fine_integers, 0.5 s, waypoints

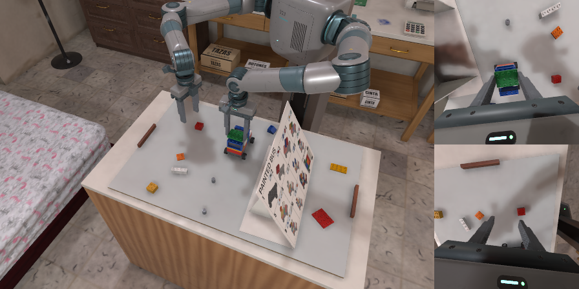R 664 -58 1007, 0 0 -100, -98 -19 0, 69. L 591 145 993, 0 0 -100, 42 -91 1, 63. Base. Camera 1184 730 1876, -43 -51 -75, -75 66 -2
66409,-5763,100664,-24210,19993,10,6877,59149,14531,99307,30646,6691,36,6266,0,0,0

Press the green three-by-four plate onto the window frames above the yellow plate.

66412,-5772,100667,-24211,19994,5,6877,59244,14849,98000,30647,6691,35,5272,4,4,-4
